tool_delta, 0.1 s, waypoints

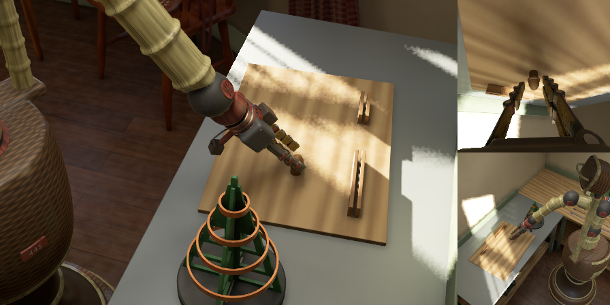R 144 897 919, 60 77 22, -34 0 94, 42. Camera 963, 1 70 72, 100 -1 0

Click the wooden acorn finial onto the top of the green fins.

R502500507501500500498
